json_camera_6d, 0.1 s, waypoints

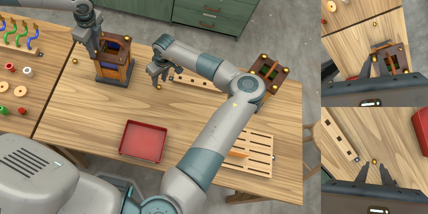R -6 -115 1137, -7 40 91, -78 55 -30, 40. L -262 -221 991, -8 40 91, 39 -83 40, 24. Base. Camera 1053, 8 -40 -91
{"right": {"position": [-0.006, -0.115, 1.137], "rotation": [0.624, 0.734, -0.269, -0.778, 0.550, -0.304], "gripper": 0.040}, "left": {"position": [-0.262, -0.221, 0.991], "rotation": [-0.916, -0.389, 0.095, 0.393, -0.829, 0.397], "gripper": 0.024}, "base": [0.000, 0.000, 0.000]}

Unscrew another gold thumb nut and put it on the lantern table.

{"right": {"position": [-0.006, -0.115, 1.137], "rotation": [0.628, 0.731, -0.267, -0.775, 0.554, -0.304], "gripper": 0.040}, "left": {"position": [-0.262, -0.230, 0.976], "rotation": [-0.911, -0.400, 0.103, 0.407, -0.824, 0.394], "gripper": 0.000}, "base": [0.000, 0.000, 0.000]}
